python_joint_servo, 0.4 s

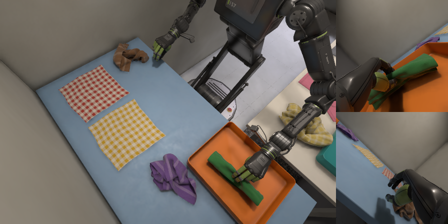R joints -26 28 -12 128 -22 -29 38, 396 -208 59, 58 0 -81, 80 18 58, 21, tips 15 29 125, 24 65 125, 6 64 125, -10 40 66, -21 39 59. L joints 2 56 -15 80 51 0 6, 547 484 60, 61 0 -79, -79 0 -61, 3, tips 16 -39 124, 24 -58 125, 6 -57 125, -10 -43 56, -22 -42 51. Torso joints 440. Base. Camera 869 363 830, -34 -32 -88, -76 65 5
right.servo_j([-0.453, 0.494, -0.217, 2.227, -0.391, -0.506, 0.656])
right.gripper.move(0.021)
right.move_thumb(0.015, 0.029, 0.125)
right.move_index(0.024, 0.065, 0.125)
right.move_middle(0.006, 0.064, 0.125)
right.move_ring(-0.010, 0.040, 0.066)
right.move_little(-0.021, 0.039, 0.059)
left.servo_j([0.037, 0.984, -0.256, 1.403, 0.895, 0.001, 0.109])
left.gripper.move(0.003)
left.move_thumb(0.016, -0.039, 0.124)
left.move_index(0.024, -0.058, 0.125)
left.move_middle(0.006, -0.057, 0.125)
left.move_ring(-0.010, -0.043, 0.056)
left.move_little(-0.022, -0.042, 0.051)
torso.move(0.440)
base.move(0.000, 0.000, 0.000)

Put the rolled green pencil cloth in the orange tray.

right.gripper.move(0.020)
right.move_thumb(0.015, 0.028, 0.125)
right.move_little(-0.021, 0.040, 0.059)
left.servo_j([0.000, 1.007, -0.219, 1.450, 0.905, -0.104, 0.123])
left.gripper.move(0.000)
left.move_thumb(0.016, -0.047, 0.121)
left.move_index(0.022, -0.054, 0.124)
left.move_middle(0.006, -0.053, 0.123)
left.move_ring(-0.011, -0.042, 0.057)
left.move_little(-0.021, -0.042, 0.052)
